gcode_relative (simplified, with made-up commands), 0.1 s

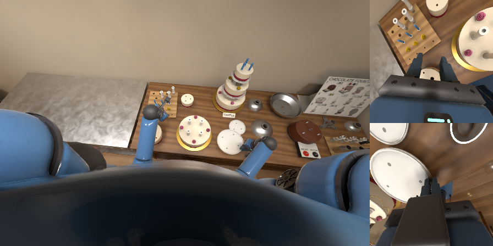R 335 -368 76, 10 17 -98, -51 -84 -20, 7. L 470 180 232, 50 -5 -87, -61 -73 -31, 44. Base. Camera 91 6 917, 42 5 -90, 11 -99 0

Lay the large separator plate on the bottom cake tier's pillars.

T1 G91 G1 X3.1 Y9.5 Z19.2 A0.3 B-0.4 C-0.9 S0.0
